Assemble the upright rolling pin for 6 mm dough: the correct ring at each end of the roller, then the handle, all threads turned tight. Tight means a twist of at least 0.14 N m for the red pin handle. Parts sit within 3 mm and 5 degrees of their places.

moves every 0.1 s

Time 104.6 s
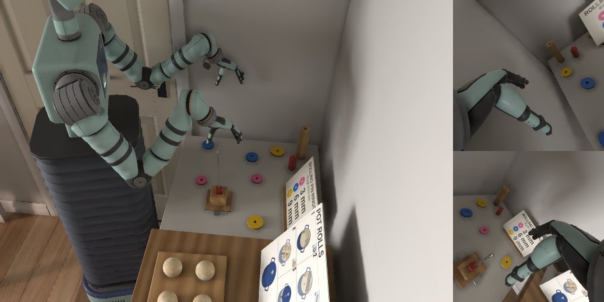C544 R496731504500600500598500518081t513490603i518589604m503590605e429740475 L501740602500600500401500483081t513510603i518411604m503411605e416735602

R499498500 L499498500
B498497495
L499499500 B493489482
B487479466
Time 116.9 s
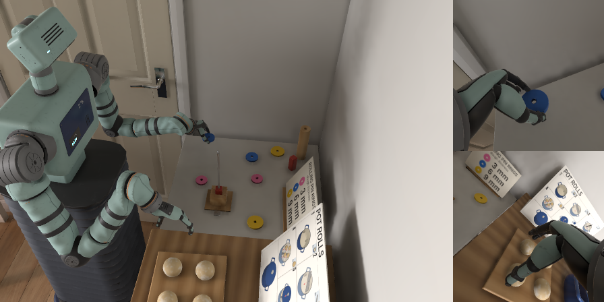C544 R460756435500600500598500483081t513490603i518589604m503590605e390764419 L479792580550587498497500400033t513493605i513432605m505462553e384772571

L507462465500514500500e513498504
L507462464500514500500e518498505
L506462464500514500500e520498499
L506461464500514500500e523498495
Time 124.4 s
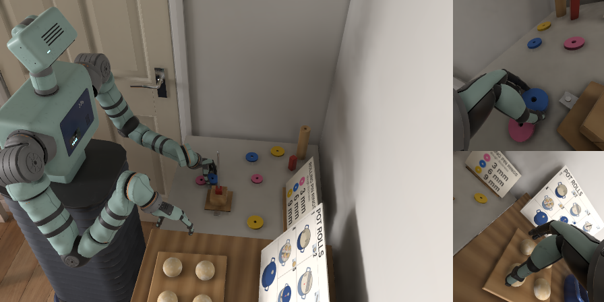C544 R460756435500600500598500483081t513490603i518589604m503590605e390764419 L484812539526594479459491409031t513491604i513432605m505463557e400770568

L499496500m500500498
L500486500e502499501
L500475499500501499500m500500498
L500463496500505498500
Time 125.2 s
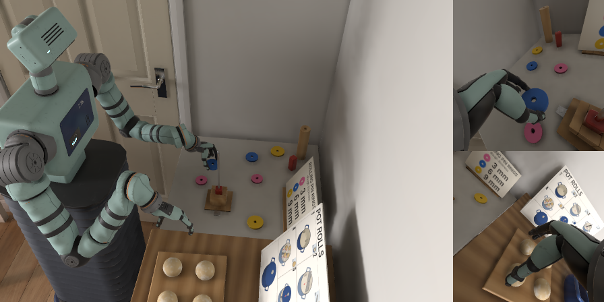C544 R460756435500600500598500483081t513490603i518589604m503590605e390764419 L485786535527593474445493417031t513491604i513432605m505462553e402769568

L502450491500512497500e518495500
L502450491499513497500e522492502
L502449491499513496500e522493495
L502449491499512496500e524491492
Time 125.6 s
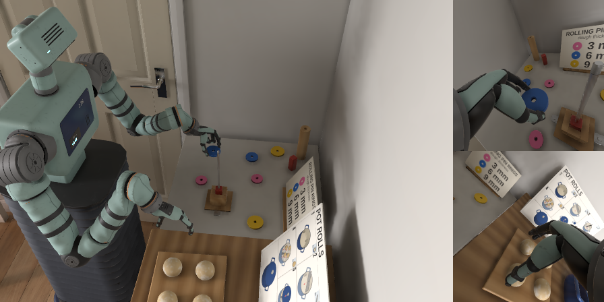C544 R460756435500600500598500483081t513490603i518589604m503590605e390764419 L486764531527591468429496429031t513491604i513432605m505462553e410767567

L503451490498512497500e527489492
L504455486498513497500e528487490
L505462481498514496500e527486492
L507477473498514496500e523487499
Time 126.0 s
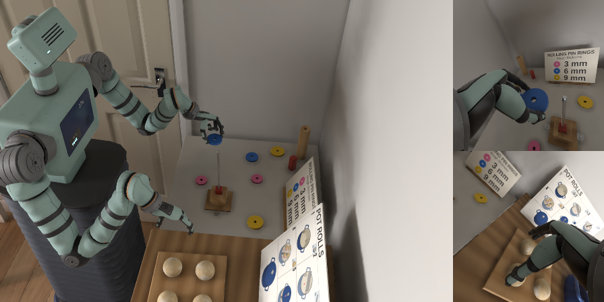C544 R460756435500600500598500483081t513490603i518589604m503590605e390764419 L488744524524589460417498445031t513491604i513432605m505462553e422761563

L508492468498513497500e517488505
L507501473498509498500e511491506
L505503481498506498500
L502503490
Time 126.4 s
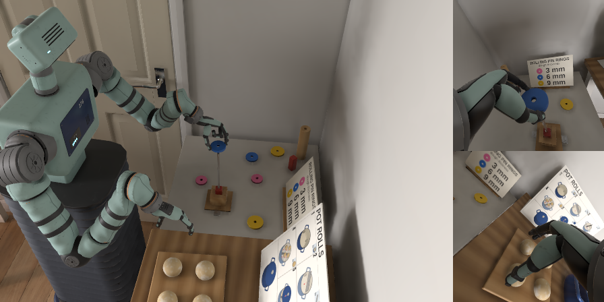C544 R460756435500600500598500483081t513490603i518589604m503590605e390764419 L491744512521587455409500458031t513491604i513432605m505462553e428758564

hold
hold
hold
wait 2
L498500501
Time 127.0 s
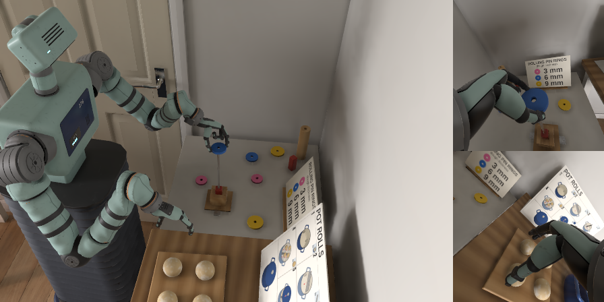C544 R460756435500600500598500483081t513490603i518589604m503590605e390764419 L492744511521587454409500458031t513491604i513432605m505462553e428758565

L497502501
L498504501
L499504501t500482498
L499504500
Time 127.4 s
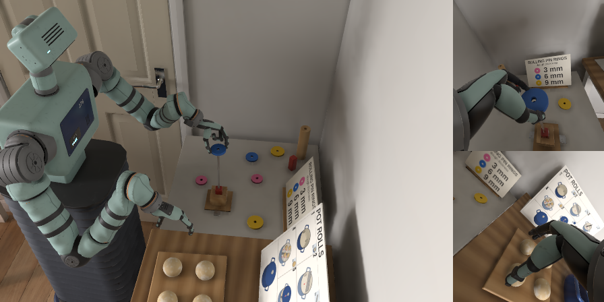C544 R460756435500600500598500483081t513490603i518589604m503590605e390764419 L491746512521587454409500458031t513491604i513432605m505462553e427758566

L499504500
L499504500
L499503500
hold
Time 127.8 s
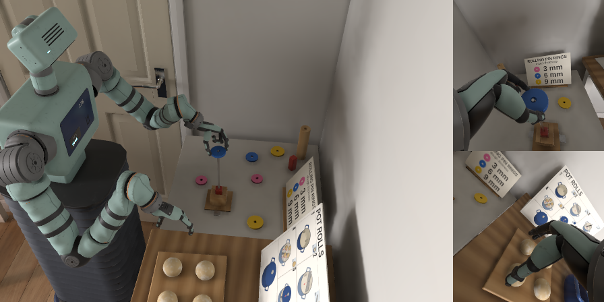C544 R460756435500600500598500483081t513490603i518589604m503590605e390764419 L491748512521587454409500458032t512491605i513432605m505462553e426759567

hold
hold
L499509500
L499521500
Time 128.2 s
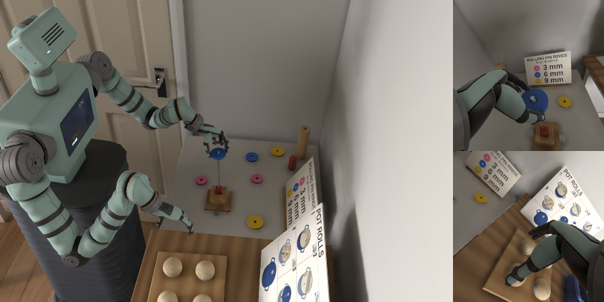C544 R460756435500600500598500483081t513490603i518589604m503590605e390764419 L491752511521587455409500458032t512491605i513432605m505462553e425759568

L499528501
L499533501e490502518
L499535501
L498535501
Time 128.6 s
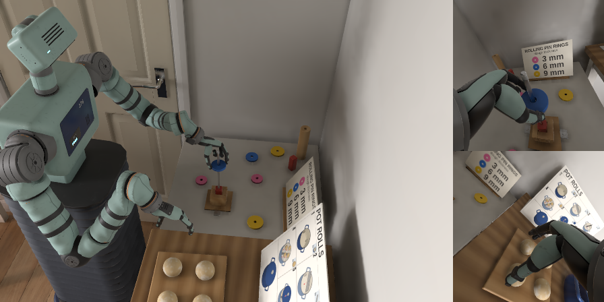C544 R460756435500600500598500483081t513490603i518589604m503590605e390764419 L491767512521587455409500458032t512491605i513432605m505462553e420761575

L498535500
L499535500t502481497
L499535500e494501508
L499533500e495500507
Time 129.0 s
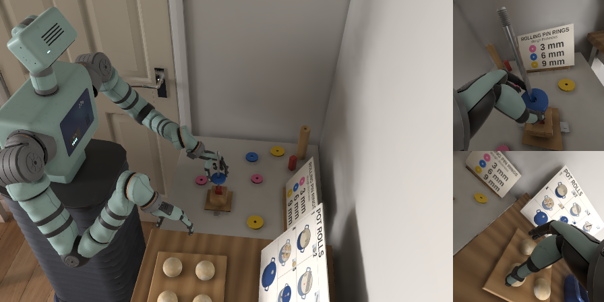C544 R460756435500600500598500483081t513490603i518589604m503590605e390764419 L491784511521587455409500458031t512491604i513432605m505462553e415762579

L498529501e495501504
L498523501
L499515500
L499509500t501486498i501514498
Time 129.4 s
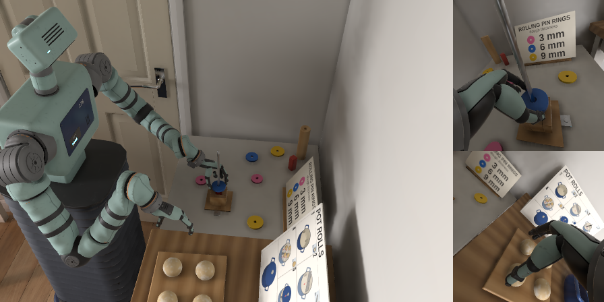C544 R460756435500600500598500483081t513490603i518589604m503590605e390764419 L491793512521587454409500458031t513491604i513432605m505462553e413763580

L499504500t500495500i500505500
L499500500500499500500t500501500i500499500
Lt500501500i500499500
L499499500500501500500t500502500i500498500
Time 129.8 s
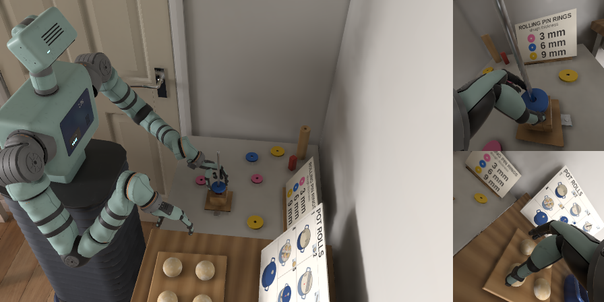C544 R460756435500600500598500483081t513490603i518589604m503590605e390764419 L491794512521587455409500458034t513493604i513430605m505462553e413763579

Lt500502500i500498500
Lt500505500i500495500m500500501
Lt500508500i500491500m500501505
Lm500502506
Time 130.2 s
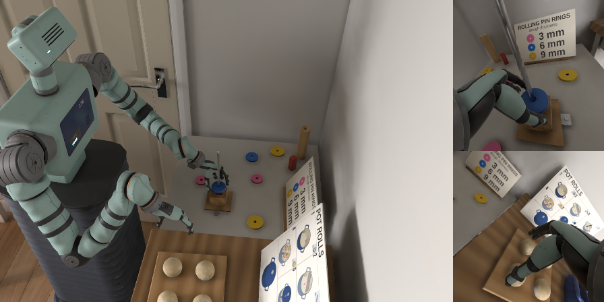C544 R460756435500600500598500483081t513490603i518589604m503590605e390764419 L491794512521587454409500459043t513499604i513423606m505463555e413763580

Lt500504500m500501506
L498494502m500500505
L496484507
L495473511m500500503
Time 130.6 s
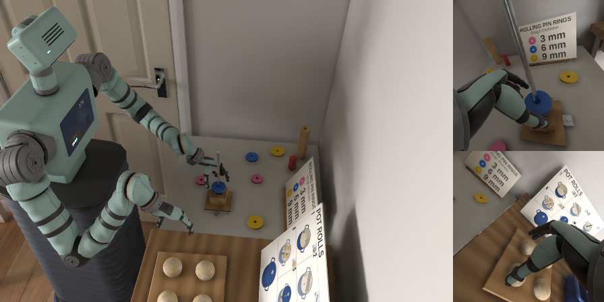C544 R460756435500600500598500483081t513490603i518589604m503590605e390764419 L490790514521587454409500459047t513501604i513420605m505463561e413763581

L494461512e503496508
L495452509m500500501e508495504
L498448504e513496495
L500447501e516496487
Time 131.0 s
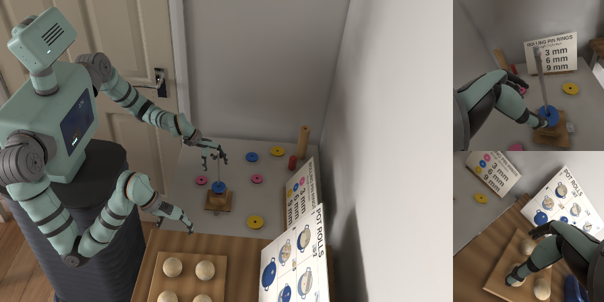C544 R460756436500600500598500483081t513490603i518589604m503590605e390764419 L489769517521586454409500459047t513501604i513420605m505464562e415761583

L500446499e519495482
L499447499e521494479
L499448499e523493475
L499454499e521493474
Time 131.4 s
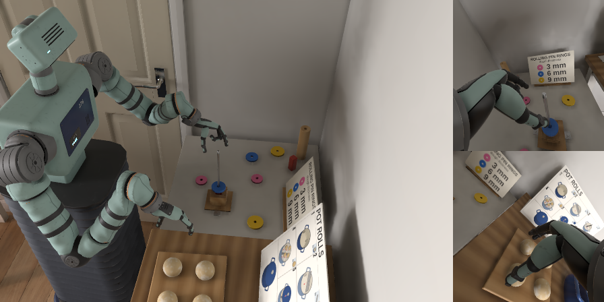C544 R460756435500600500598500483081t513490603i518589604m503590605e390764419 L489747517521586454409500459047t513501604i513420605m505464562e424759574

L499466499e516494478
L499479500e510495485
L499490500e505497493
hold
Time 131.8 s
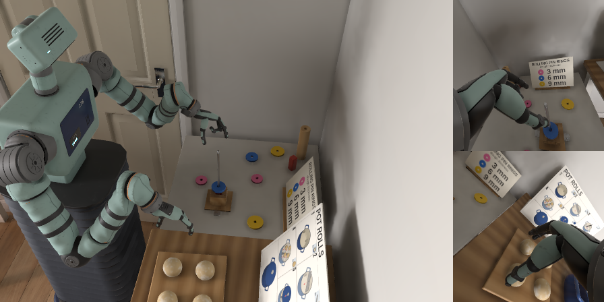C544 R460756435500600500598500483081t513490603i518589604m503590605e390764419 L489740517521587454409500459047t513501604i513420605m505464562e428757567

hold
hold
B503503492
B509508477
B515513460
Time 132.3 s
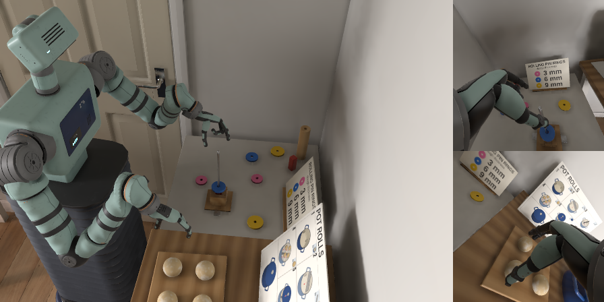C544 R459755432500600500598500478081t513490603i518589604m503590605e389764420 L491739512519587454407500463047t513501604i513420605m505464562e432757566

B519516447
B522518442
L501499501 B521518444
B518515453
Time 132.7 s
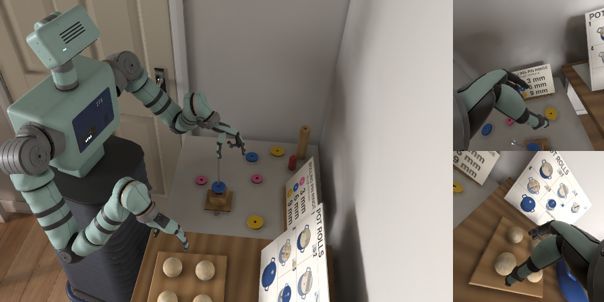C544 R458756423499600500592501462081t513490603i518589604m503590605e386764422 L504740496510587451402500479047t513501604i513420605m505464562e453757560

B512510468
B505505486
hold
hold
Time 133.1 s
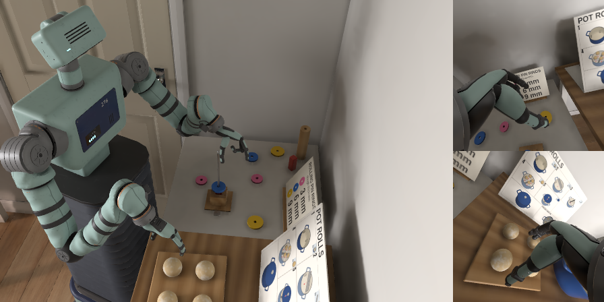C544 R457756421500600500591500458081t513490603i518589604m503590605e384764423 L505739492509587451401500483047t513501604i513420605m505464562e459757556

hold
hold
hold
hold
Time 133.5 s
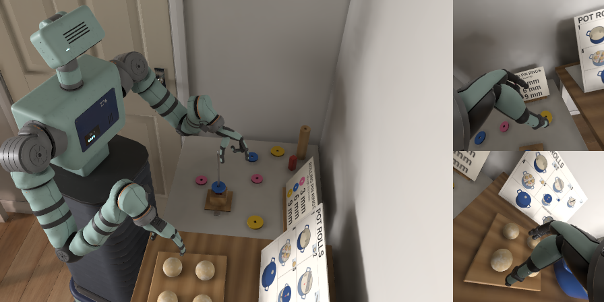C544 R457756421499600500591500458081t513490603i518589604m503590605e385764423 L506740492508587451401500483047t513501604i513420605m505464562e460757557

hold
hold
L507498511501499500500t500495500i500505500
L518497522502498500500
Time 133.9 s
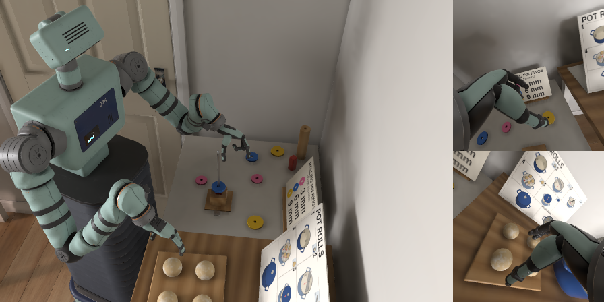C544 R457756421500600500591500458081t513490603i518589604m503590605e385764423 L508739495509587452402500482044t513499604i513422605m505464562e460757558

L527497531502497501500
L532497538503496501500t500495500i500504500
L534496541504495500500t500499500i500501500e511488526
L534496541504495500500
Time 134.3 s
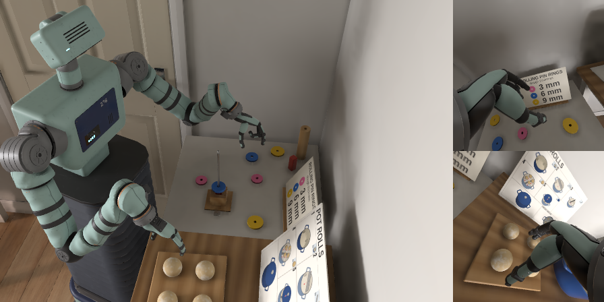C544 R457756421500600500591500458081t513490603i518589604m503590605e385764423 L523739512510589457403500476038t513495604i513426605m505464562e464753567

L534496540504496500500i500499500
L534496540504496500500
L534497540503495501500
L534500540503495501500
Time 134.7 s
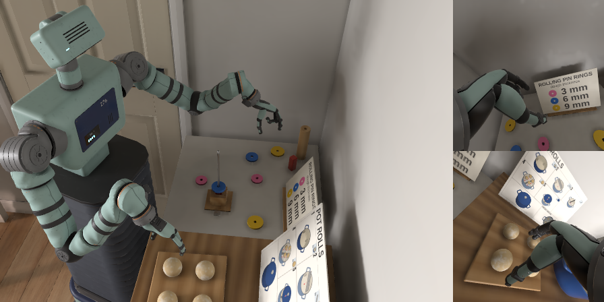C544 R457756421500600500591500458081t513490603i518589604m503590605e385764423 L538738530511592462405499470039t513496604i513426605m505464562e468747577

L534505540504495500500
L533510540504495500500
L532515538504495500500
L531519536504495500500
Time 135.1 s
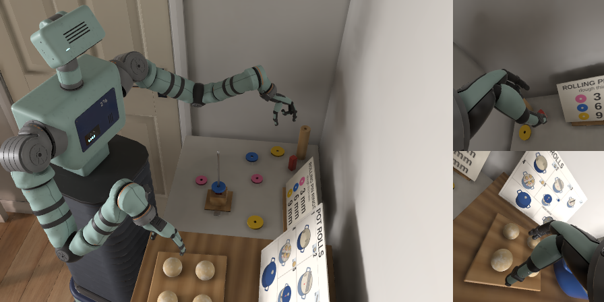C544 R457756421500600500591500458081t513490603i518589604m503590605e385764423 L554744548512594468407499464039t513496604i513426605m505464562e470742583

L530522536504496501500
L530523536504496501500
L530524535504495500500
L529525533504495500500
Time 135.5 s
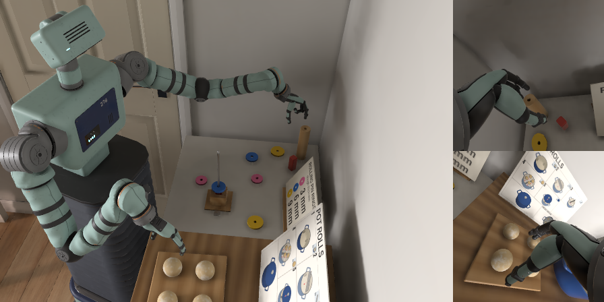C544 R457756421500600500591500458081t513490603i518589604m503590605e385764423 L568755564511596473409499458039t513496604i513426605m505464562e472737585

L527527532504495500500
L524527529504496500500
L517523519503497500500
L509518510502497500500
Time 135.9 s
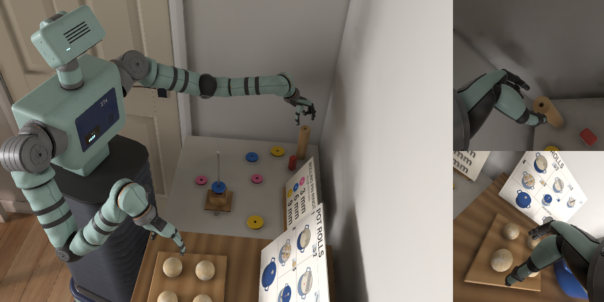C544 R457756421500600500591500458081t513490603i518589604m503590605e385764423 L577767575511597477412499453039t513496604i513426605m505464562e477731583

L502509503
hold
hold
hold
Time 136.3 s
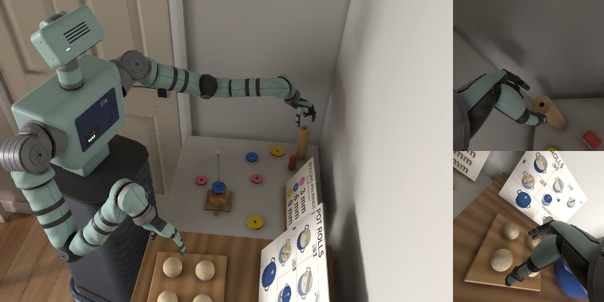C544 R457756421500600500591500458081t513490603i518589604m503590605e385764423 L578768576512597478412500452039t513496604i513426605m505464562e478731582

L499499499
hold
L499502498
L498508497
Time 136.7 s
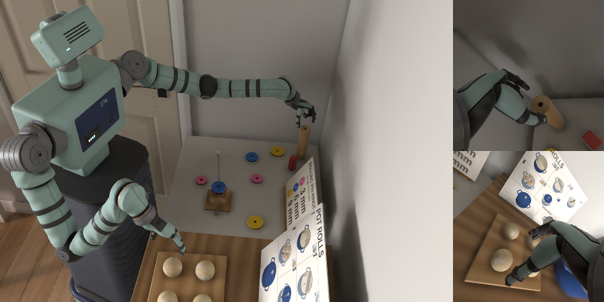C544 R457756421500600500591500458081t513490603i518589604m503590605e385764423 L578770575512597478412500452039t513496604i513426605m505464562e478731581

L498512497
L499513498
L499511498
L499509498
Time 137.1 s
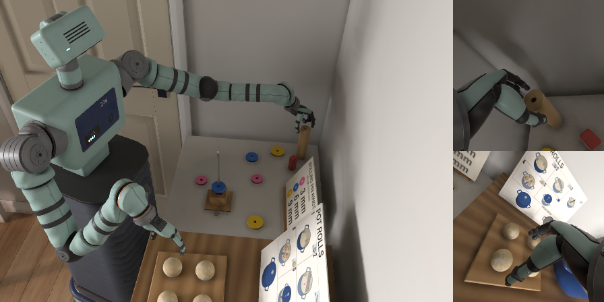C544 R457756421500600500591500458081t513490603i518589604m503590605e385764423 L578776575512597478412500452039t513496604i513426605m505464562e478732579

L499505499
hold
L498498499
Lt500497500i500502500
Lt500495500i500504500
Li500505500
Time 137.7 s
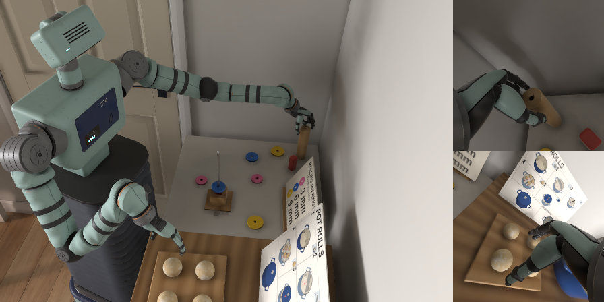C544 R457756421500600500591500458081t513490603i518589604m503590605e385764423 L578778574512597478412500452036t513494604i513427605m505464562e478732579

Lt500496500i500505500
Lt500496500i500505500
Lt500496500i500505500
Lt500496500i500505500
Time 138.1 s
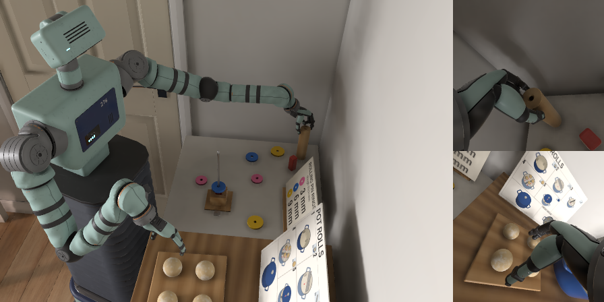C544 R457756421500600500591500458081t513490603i518589604m503590605e385764423 L578778574512597478412500452028t513489604i513433605m505464562e478732579

Lt500496500i500505500
Lt500496500i500505500
Lt500501500i500501500
Lt500495499i500506499m500500499
Lt500489498i501512497m500500497
Lt501484498i502515497
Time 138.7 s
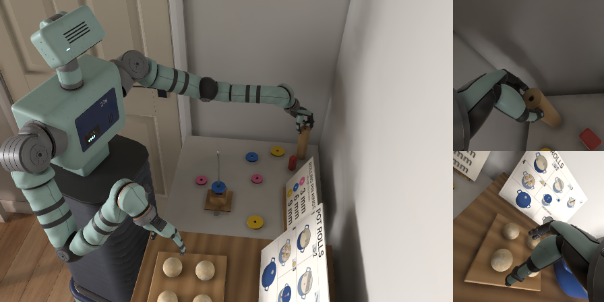C544 R457756421500600500591500458081t513490603i518589604m503590605e385764423 L578778574512597478412500452024t513487604i513437605m505464561e478732579

Lt501485498m500500497
Lt501484497i501515497m500500497
Li501515497
Lm500500497
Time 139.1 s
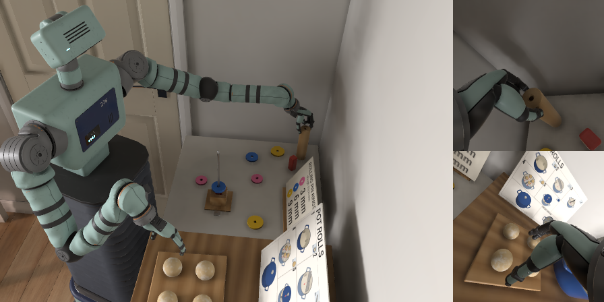C544 R457756421500600500591500458081t513490603i518589604m503590605e385764423 L578778574512597478412500452023t513486604i512437605m505463558e478732579

hold
hold
Lm500500498
L498497499
hold
L498497500m500499498
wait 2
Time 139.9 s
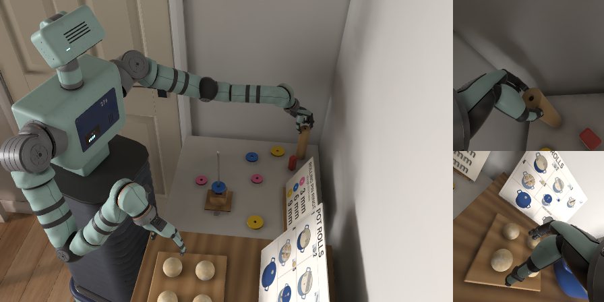C544 R457756421500600500591500458081t513490603i518589604m503590605e385764423 L578778574512597478412500452023t513485604i512437605m505463553e478732579

L497483500
L496468499
L495457498500501500500
L492448496500503500500
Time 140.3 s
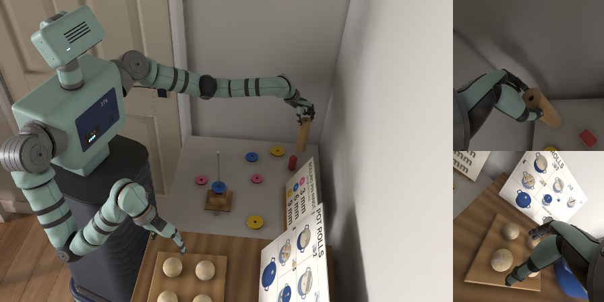C544 R457756421500600500591500458081t513490603i518589604m503590605e385764423 L577764574512597478412500453023t513485604i513437605m505462553e477731582

L485447490500507500500e499494512
L477451484500510500500
L470458478500514500500
L465465475500517501500
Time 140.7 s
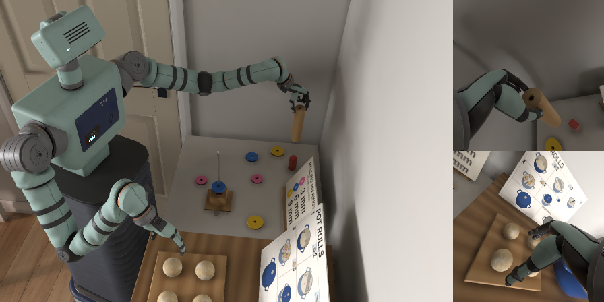C544 R457756421500600500591500458081t513490603i518589604m503590605e385764423 L566745566508597477405501469023t513485604i513437605m505462553e475731587

L462469473500519501500
L461471472500519501500
L461471472499519501500
L461471471499520501500
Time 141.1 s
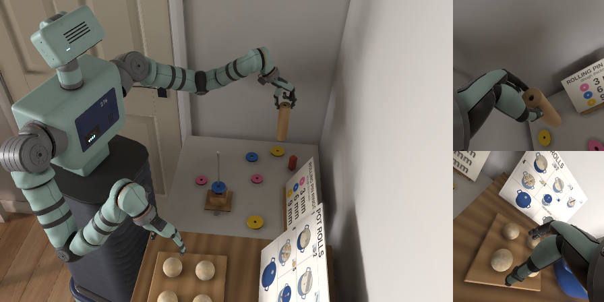C544 R457756421500600500591500458081t513490603i518589604m503590605e385764423 L550732554502597476400501497023t512485604i513437605m505462553e472733591

L461470471500520501500
L461470472500519501500
L461471472499519502500
L461471471499519502500
